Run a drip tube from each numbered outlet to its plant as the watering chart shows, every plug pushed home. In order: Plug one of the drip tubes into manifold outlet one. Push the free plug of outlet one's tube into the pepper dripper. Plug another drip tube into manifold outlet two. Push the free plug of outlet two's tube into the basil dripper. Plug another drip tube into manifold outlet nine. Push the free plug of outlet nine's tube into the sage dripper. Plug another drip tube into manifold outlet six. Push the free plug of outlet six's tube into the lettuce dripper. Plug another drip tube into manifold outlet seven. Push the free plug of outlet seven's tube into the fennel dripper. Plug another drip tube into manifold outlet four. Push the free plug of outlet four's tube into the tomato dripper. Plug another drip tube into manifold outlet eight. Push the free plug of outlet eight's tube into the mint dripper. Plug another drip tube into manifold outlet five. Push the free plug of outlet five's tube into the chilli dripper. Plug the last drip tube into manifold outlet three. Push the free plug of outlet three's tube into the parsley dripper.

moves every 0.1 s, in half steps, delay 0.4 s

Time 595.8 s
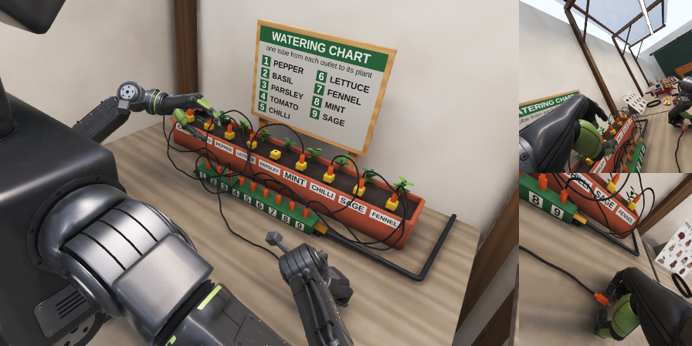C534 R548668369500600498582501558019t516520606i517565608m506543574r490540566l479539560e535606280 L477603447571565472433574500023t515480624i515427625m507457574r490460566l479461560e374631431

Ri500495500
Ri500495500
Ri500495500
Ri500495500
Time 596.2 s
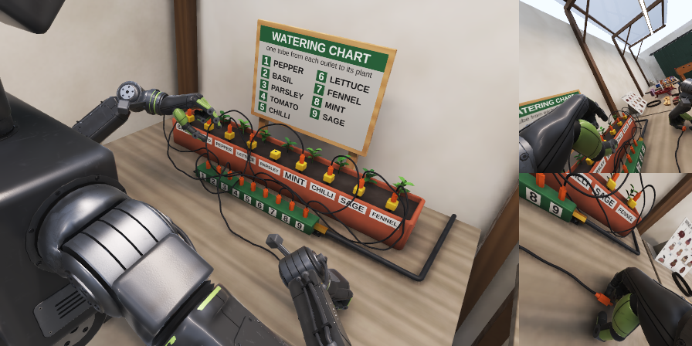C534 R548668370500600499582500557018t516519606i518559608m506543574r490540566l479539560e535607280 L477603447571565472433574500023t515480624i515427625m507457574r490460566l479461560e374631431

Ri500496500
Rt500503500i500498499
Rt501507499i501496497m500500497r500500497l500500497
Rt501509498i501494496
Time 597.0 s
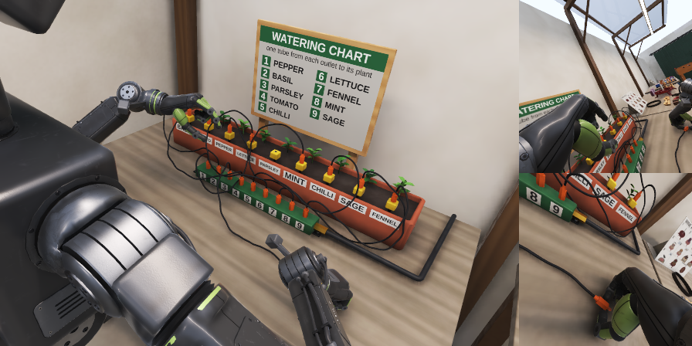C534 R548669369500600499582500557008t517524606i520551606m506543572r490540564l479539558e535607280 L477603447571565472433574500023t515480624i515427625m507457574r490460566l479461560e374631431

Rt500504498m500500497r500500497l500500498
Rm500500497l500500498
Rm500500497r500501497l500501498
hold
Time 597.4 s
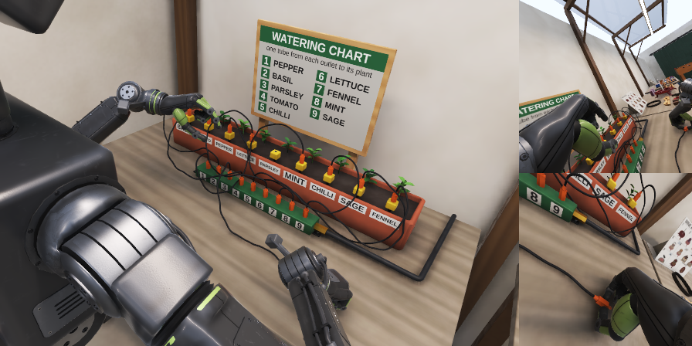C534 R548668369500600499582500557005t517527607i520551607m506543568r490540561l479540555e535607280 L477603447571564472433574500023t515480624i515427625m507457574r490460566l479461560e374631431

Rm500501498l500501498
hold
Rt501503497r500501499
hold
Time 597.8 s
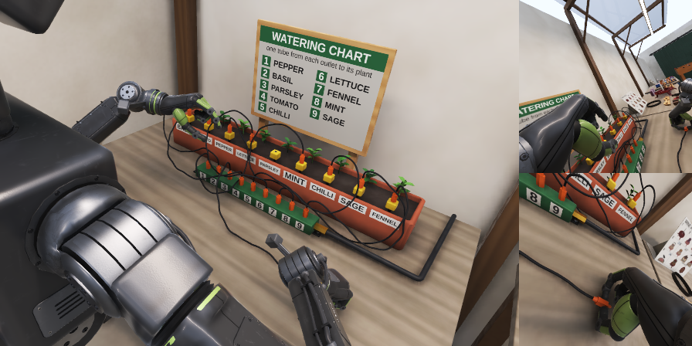C534 R548668369500600499582500557005t516527607i522551608m506543565r490541557l478541552e535607280 L477603447571564472433574500023t515480624i515427625m507457574r490460566l479461560e374631431

hold
Rt502503498i499492495m500501499r499501499
hold
hold
hold
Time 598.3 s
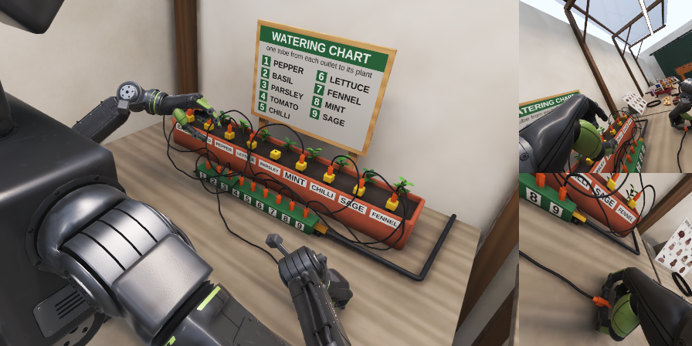C534 R548668369500600499582500557005t516527606i523551608m506544563r490542556l478541551e535607280 L477603447571564472433574500023t515480624i515427625m507457574r490460566l479461560e374631431

hold
R497494499
R496486500498498501500
R491468505501494504500
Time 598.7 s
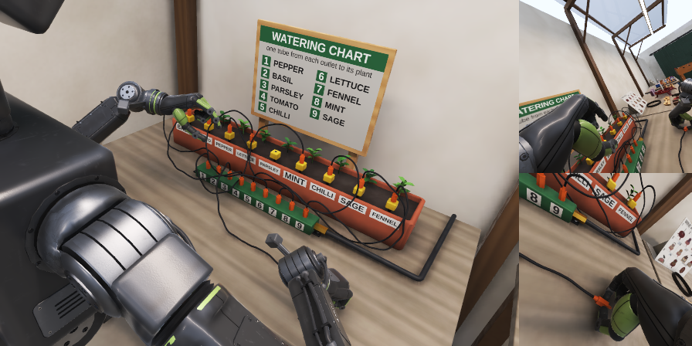C534 R548668370500600499582500557006t517527607i519551607m506545563r490542556l478541551e535607280 L477603447571564472433574500023t515480624i515427625m507457574r490460566l479461560e374631431

R486450514503488507500
R476432522504480511500 L496498500
R465422531507474517500
R460422539508470520500e517474515
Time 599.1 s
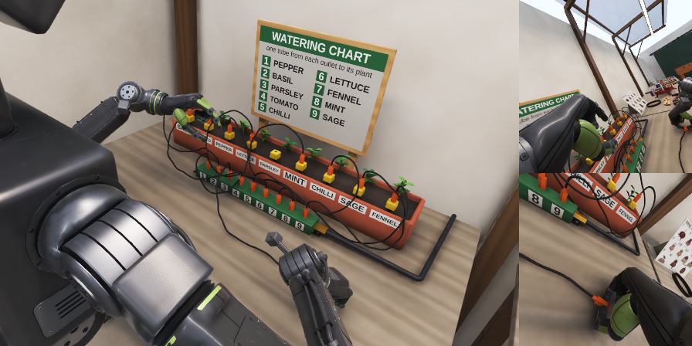C534 R548665370499600499581501559006t519528606i519551608m506545562r490542556l478541551e536605280 L477603447571565472433574500023t515480624i515427625m507457574r490460566l479461560e374632431

R454430546508468520500
R448440553508468520500
R440450560509468522500t498502499i502491494r500501500
R437458563508470520500
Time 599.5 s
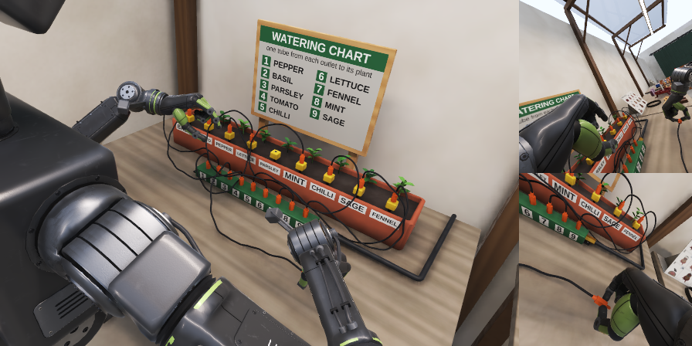C534 R541650377487599502568507572005t519528606i519551608m506545562r490542556l478541551e539599281 L477603447571565472433574500023t515480624i515427625m507457574r490460566l479461560e374631431

R433462565508470520500
R433462565508468520500
R433462565508468520500
R433462565508468520500
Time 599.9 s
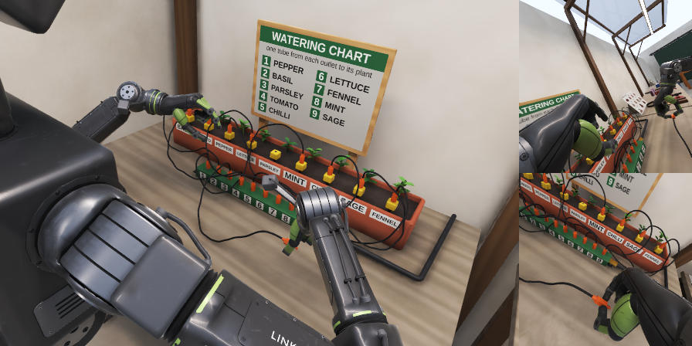C534 R528639390471596503548512587006t518527607i519551608m506545562r490543556l478541551e541605293 L477603447571565472433574500023t515480624i515427625m507457574r490460566l479461560e374631431

R433462565508470520500
R435462564508470520500 L499498496
R435462564508470520500 L499498492
R433462565508470520500 L500500478
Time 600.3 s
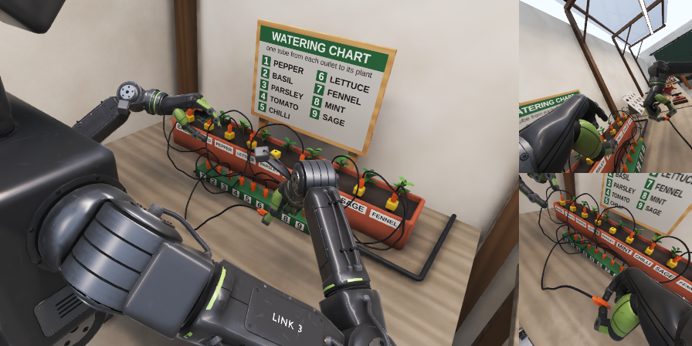C534 R513631404456590499523512596006t518527607i519551608m506545562r490543556l478541551e541612311 L477603447571565472433574500023t515480624i515427625m507457574r490460566l479461560e374631431

R433464565508470520500 L501504465500502500500
R443468557507474519500 L505508453
R453472544508478514500 L508508450
R470482527505486509500 L509506456
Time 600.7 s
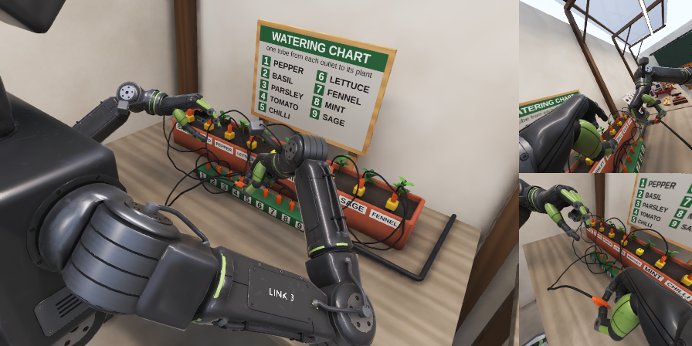C534 R498623419443582492498509600006t518527607i519551608m506545562r490543556l478541551e537614331 L477603445571564472433574500023t515480624i515427625m507457574r490460566l479461560e373632430

R485490512502494506500 L508504467
R494494502t497502498i502491492 L505502481
hold
hold
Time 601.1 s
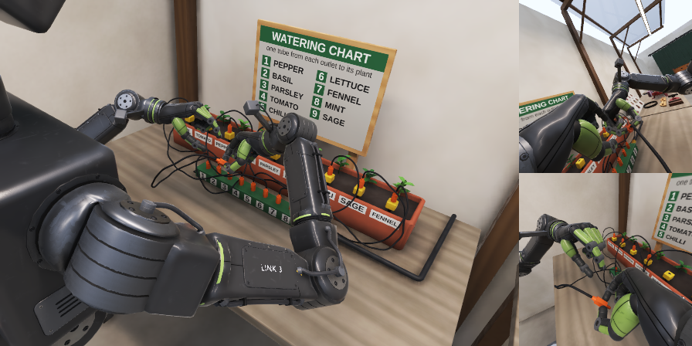C534 R488617429437576485481503598006t518527607i519551608m506545562r490543556l478541551e532614345 L479606436571565472433574500023t515480624i515427625m507457574r490460566l479461560e372635427

hold
hold
hold
hold
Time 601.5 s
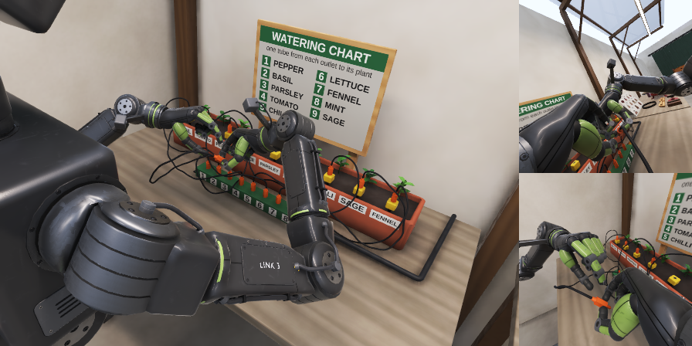C534 R487617430436575485480503598006t517527606i520550607m506545562r490543556l478541551e531614346 L480606434571564472433574500023t515480624i515427625m507457574r490460566l479461560e373635426

hold
R499500498
hold
hold
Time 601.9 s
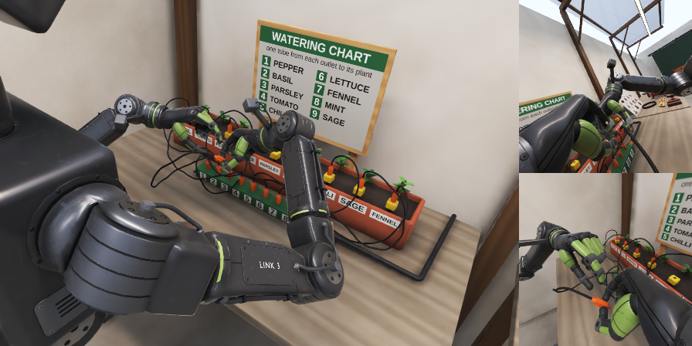C534 R487617430436575485480503598006t517527606i520550607m506545562r490543556l478541551e531614346 L480606434571564472433574500023t515480624i515427625m507457574r490460566l479461560e373635426

hold
hold
hold
hold
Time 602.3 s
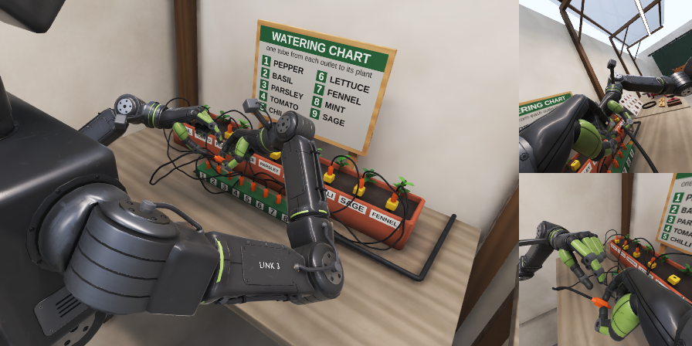C534 R487617430436575485480503598006t517527606i520550607m506545562r490543556l478541551e531614346 L480606434571564472433574500023t515480624i515427625m507457574r490460566l479461560e373635426

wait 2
L504506488499496496500t500495500i500505500
L508514477498490494500
L513518473495486493500t500495500
L514518475495482491500t500496500i500505500
L513516484496484491500t500496500
L510510492497488493500t500498499i500503499r500500499
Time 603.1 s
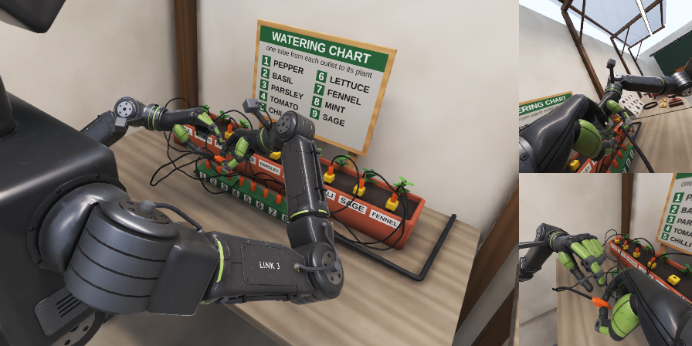C534 R487617430436575485480503598006t517527606i520550607m506545562r490543556l478541551e531614346 L481608432573563473434575497018t515476624i516430625m507457574r490460566l479461560e372637423

L505504496499492496500t500493498i500507498m500500498r500500498l500500498
R499498498 L501500497t500499500i500502500m499500500r500500499l501500500
Lt500494499i500506499m500500499r500500499l500500499
Lt500491498i501509498m500500497r500500497l501500498
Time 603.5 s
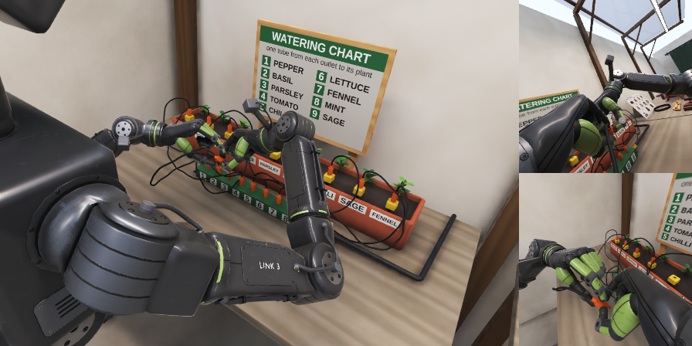C534 R487617430436575485480503598006t517527606i520550607m506545562r490543556l478541551e531614346 L484611429579557480440579488011t515472624i516435625m507457574r490460566l479461560e372643415

Lt499502501i499497501m500500501r500500501l500500501
hold
Lt500506502i499493502l500500502
Li500497500
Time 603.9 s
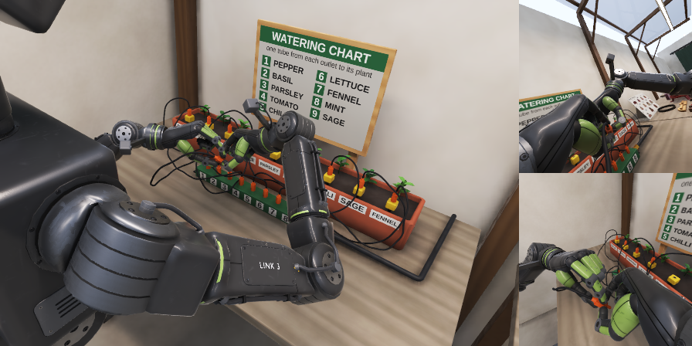C534 R487617430436575485480503598006t517527607i520550607m506545562r490543556l478541551e531614346 L484612429580557481440579487003t515467623i516441624m507457572r490460564l479461558e372643414

Lt500501500
hold
Lt500493500i500505500
Lt500494500i500504500
Lt500494500i500505500
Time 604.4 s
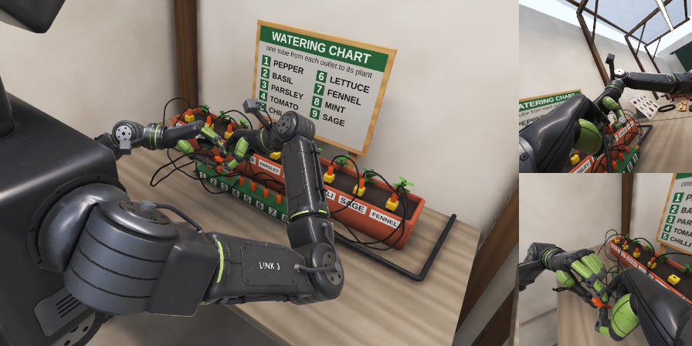C534 R487617430436575485480503598006t517527606i520550607m506545562r490543556l478541551e531614346 L484612429580557481440579487011t515472625i515435625m506457574r490460566l479461560e372643414

Lt500494500i501505500
Lt500499500i500505500
Lt500498499i500501499
Lt501491497i501508497m500500499r500500499l500500499
Lt502483494i503514494m500500497r500500497l500500497
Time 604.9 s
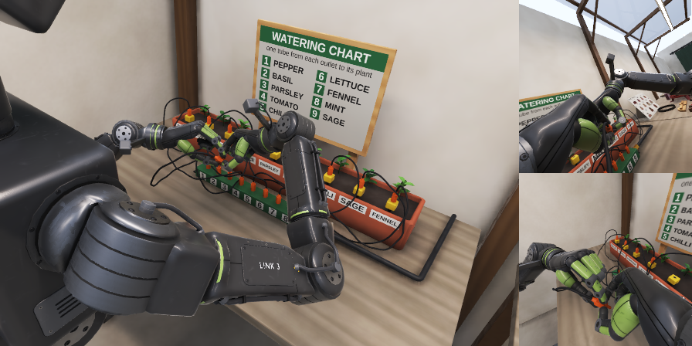C534 R487617430436575485480503598006t517527606i520550607m506545562r490543556l478541551e531614346 L484612429580557481440579487003t515466625i516439625m506457574r490460566l479461560e372643414

Lt502479492i503519493l501500497
Lm500500497r500500497
Lm500500497r500500497l501499497
Lm500500497
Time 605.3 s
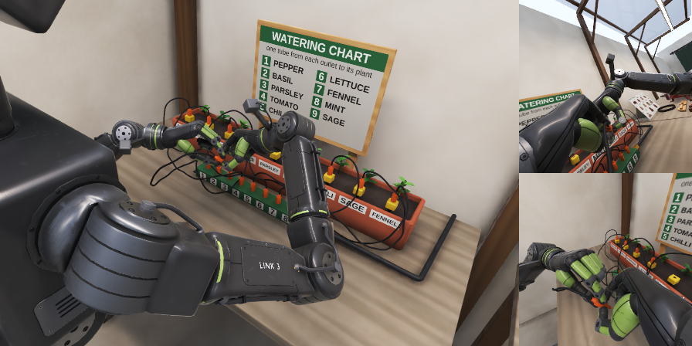C534 R487617430436575485480503598006t517527606i520550607m506545562r490543556l478541551e531614346 L484612429580557481440579487001t515465625i516441625m506457574r490460566l479461559e372643414

Lm500500497r500500497
Lm500500497r500500497l500500498
hold
Rt499502500i501493495 Lm500500497r500499497l500500498
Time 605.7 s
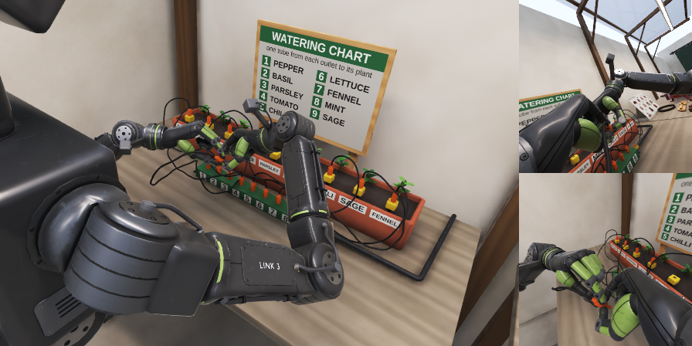C534 R487617430436575485480503598006t517527606i520550607m506545562r490543556l478541551e531614346 L484612429580557481440579487000t515464624i516442625m506456570r490460562l479460555e372643414

Rt500501500i501497498
R499498498t500499500i500501500
Rt499496499i499503500 Lm500499498r499499499l500499499
Rt499494499i499505500
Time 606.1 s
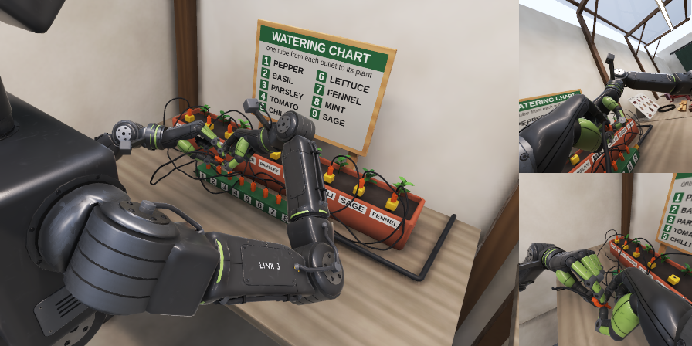C534 R487617430436575485480503598006t517527607i520550607m506545562r490543556l478541551e531614346 L484612429580557481440579487000t515464624i516442625m507456566r491460558l479460553e372643414

Rt498486505i497525500m500499505r500498503l500500503
Rt499489504i497523500m500498507r500497504l500499503 Lt503481493m500500499r500499499l500499499
Rt500496500i497517500m500499508r500498506l501498506
Rt501504497m500500506r500499503
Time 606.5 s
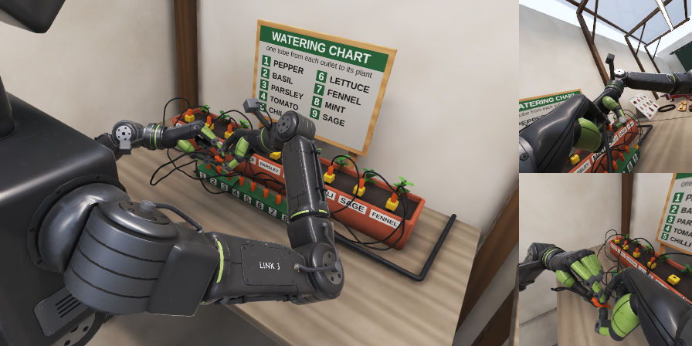C534 R487617430436575485480503598011t516523606i520553607m506545562r490543556l478541551e531614346 L484612429580557481440579487000t515464624i516442625m507455564r490458557l479459552e372643414

Rt501505497m500500505r500500502l500500503
Rr500500502l500500502
Rr500499503l500500502
Rr500500502l501499502
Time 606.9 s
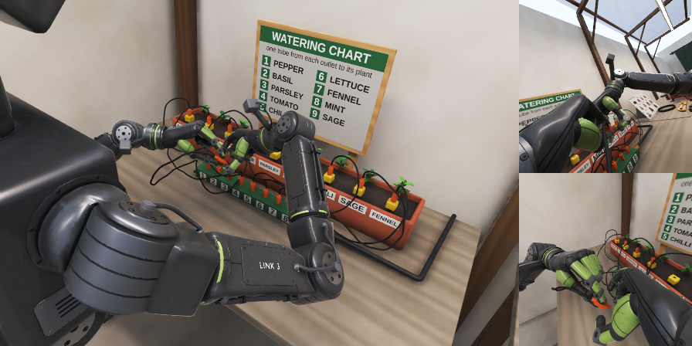C534 R487617430436575485480503598029t516516608i516575608m506544571r490540562l479539556e531614346 L484612429580557481440579487000t515464624i516442625m507455563r490458556l478458551e372643414

R499498498r500500502
R502500499
R511504500
R520508501r500500501
R535500501502500499500
R551490497501502497500
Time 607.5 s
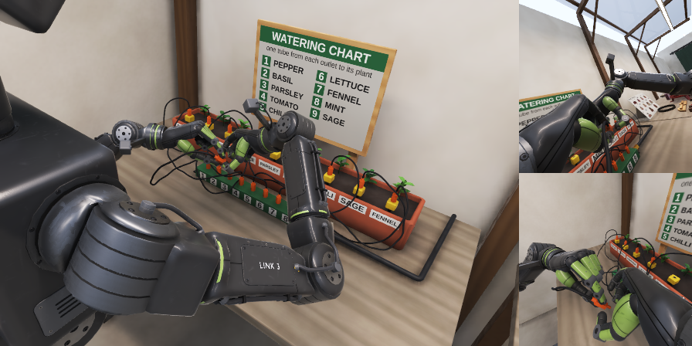C534 R487617430436575485480503598026t516519607i516575608m506543574r490540565l479539559e531614346 L484612429580557481440579487000t515464624i516442625m507455563r490458556l478458551e372643414

R566478483503506492500 L500498500498498501500
R577474466506510487500 L504498505497496503500
R584476450507512484500 L511496513495494508500
R587480442506514483500 L520494524491488514500
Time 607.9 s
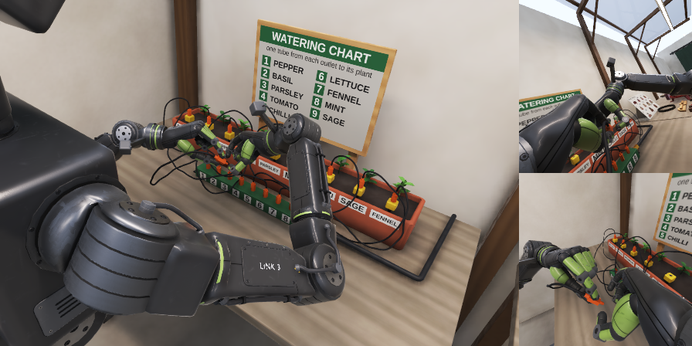C534 R493618430436575485480502598026t516519607i516575608m506543574r490540566l479539560e533613345 L484612429580557481440579487000t515464624i516442625m507455563r490458556l478458551e372643414

R588484440505514481500 L529492536486482520500
R584484441505514481500 L535492544483480524500
R571486451507512484500 L535492546482478524500
R554488462506510487500 L533494547482478524500
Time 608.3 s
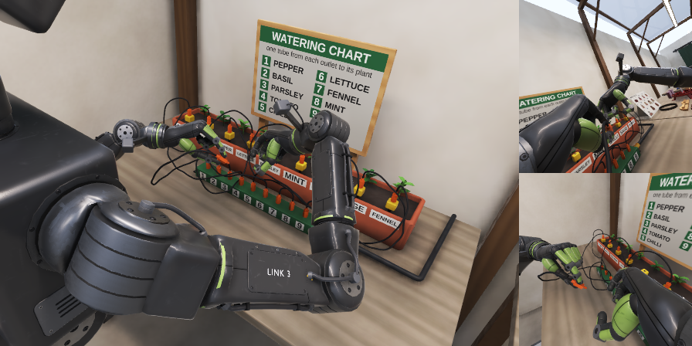C534 R511613422443582493488500599026t516519607i516575608m506543574r490540566l479539560e540609333 L486611431578560482438576481000t515464624i516442625m507455563r490458556l478458551e376643416

R531492475 L533494547482478524500
R511494489500502496500 L534496549482478526500e555460543
R499498498 L534498549482478526500e546450551
L532500550482476526500e539442551
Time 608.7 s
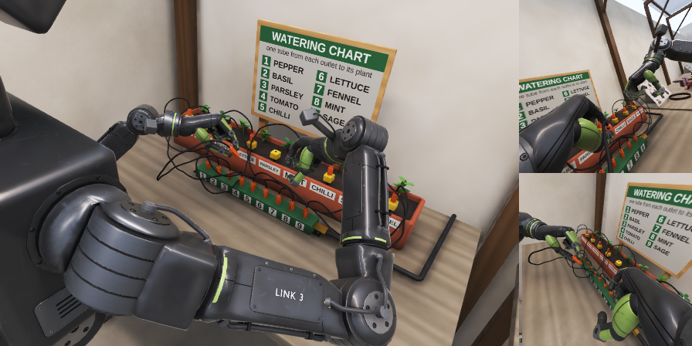C534 R529611411453588503498496600026t516519607i516575608m506543574r490540566l479539560e544606320 L493611441569570485430561462000t515464624i516442625m507455563r490458556l478458551e390640421

L534500549482476524500e542438546
R497498499 L534500549482478524500e540432547
L533500547482478524500e540424547
L532500550482478526500e540416542
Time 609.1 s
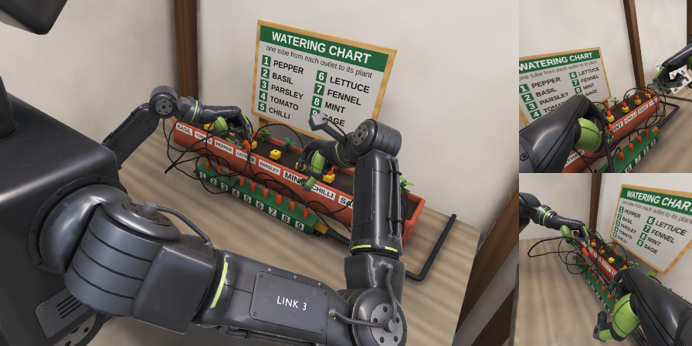C534 R532610409456590504500495600026t516519607i516575608m506543574r490540566l479539560e544605318 L501611452557581484428539443000t515464624i516442625m507455563r490458556l478458551e401629431

L532504550483480524500e543422528
L532508550486482518500e549436511
L532518548492488512500
L531528546497494508500i504519492r500499500
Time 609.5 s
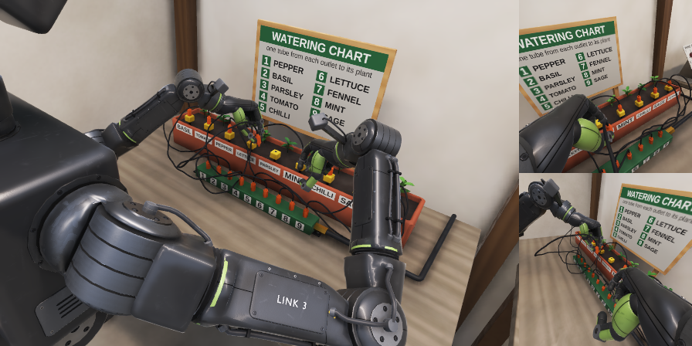C534 R532611409456590504500496600026t516519607i516575608m506543574r490540566l479539560e544605318 L509612463544588480434517426000t515464624i516442625m507455563r490458556l478458551e410613440

L529534540
L525536535
L517534528
L512528521
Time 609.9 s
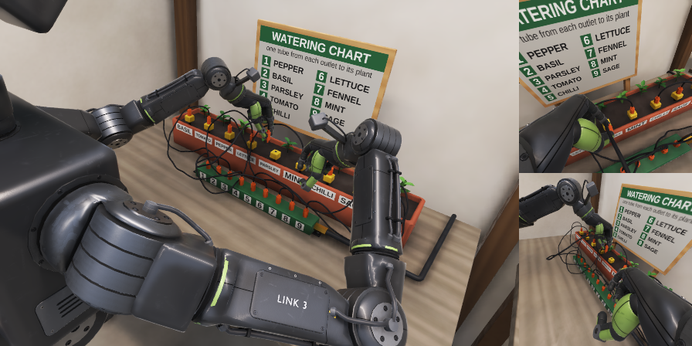C534 R532611409456590504500496600026t516519607i516575608m506543574r490540566l479539560e544605318 L516616474535591476442501419000t515464624i516442625m507455563r490458556l478458551e420602441

L510520513
L503512507
L501504502
hold
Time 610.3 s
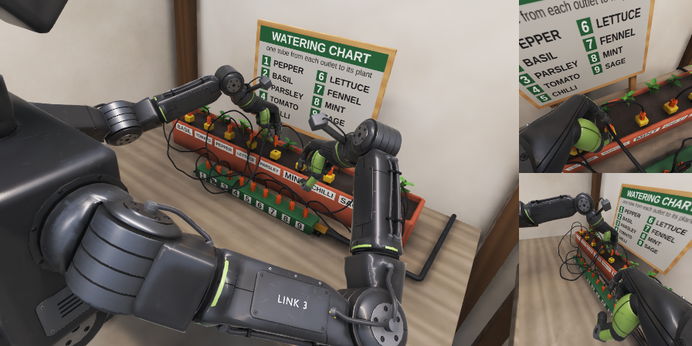C534 R532611409456590504500496600026t516519607i516575608m506543574r490540566l479539560e544605318 L522623482534591476442500418000t514464624i520442625m507455563r490457556l478458551e425599439

hold
hold
hold
hold
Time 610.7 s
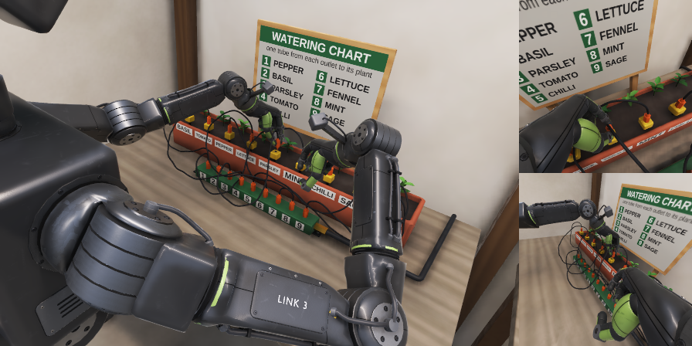C534 R532610409456590504500496600026t516519607i516575608m506543574r490540566l479539560e544605318 L523626483534591476442500419000t514464624i520442625m507455563r490457556l478458551e427598438

hold
R496496500 L495496498
R494496500
hold
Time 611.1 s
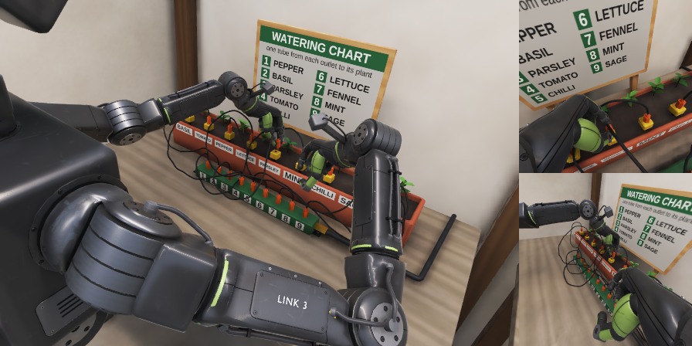C534 R532610409456590504500496600026t516519607i516575608m506543574r490540566l479539560e544605318 L523626483534591476442500418000t514464624i520442625m507455563r490457556l478458551e427598438

L496498500
hold
hold
hold
